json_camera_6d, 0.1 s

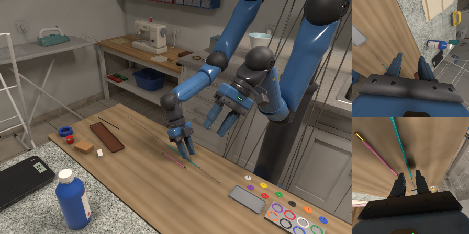R 51 150 949, 33 93 14, 72 -35 59, 29. L 111 32 675, -52 84 17, -82 -43 -38, 43. Camera 1517, 4 -84 -54
{"right": {"position": [0.051, 0.150, 0.949], "rotation": [-0.604, 0.094, 0.791, 0.724, -0.350, 0.594], "gripper": 0.029}, "left": {"position": [0.111, 0.032, 0.675], "rotation": [0.247, 0.342, -0.907, -0.816, -0.431, -0.384], "gripper": 0.043}}

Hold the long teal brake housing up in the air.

{"right": {"position": [0.050, 0.155, 0.950], "rotation": [-0.606, 0.099, 0.789, 0.721, -0.351, 0.597], "gripper": 0.029}, "left": {"position": [0.111, 0.032, 0.675], "rotation": [0.247, 0.342, -0.907, -0.816, -0.431, -0.385], "gripper": 0.043}}
